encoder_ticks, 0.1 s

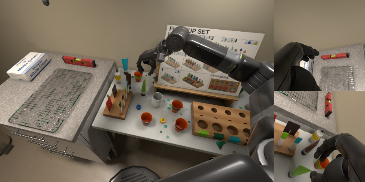R joints 69 54 -64 101 79 -61 -1, 510 -208 195, 1 1 -100, 73 68 2, 27, tips 15 26 124, 24 68 125, 7 68 125, -10 40 66, -21 39 59. L joints 106 12 -54 62 56 -105 38, 583 92 513, 0 0 -100, -100 0 0, 96, tips 15 12 123, 21 -106 124, 4 -106 125, -13 -107 122, -28 -104 102. Torso joints 351. Base. Head -17 50. Camera 71 -24 619, 61 -19 -77, -29 -96 0
2827,2667,1315,3195,2949,1349,2041,27,15,26,124,24,68,125,7,68,125,-10,40,66,-21,39,59,3254,2188,1433,2750,2682,857,2481,96,15,12,123,21,-106,124,4,-106,125,-13,-107,122,-28,-104,102,351,0,0,2048,1854,2616

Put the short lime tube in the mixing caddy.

2795,2650,1308,3157,2965,1381,1965,28,15,25,124,24,69,125,7,69,125,-10,40,66,-21,39,60,3254,2188,1433,2751,2682,856,2482,96,15,12,123,21,-106,124,4,-106,125,-13,-107,122,-28,-104,102,351,0,0,2048,1854,2615
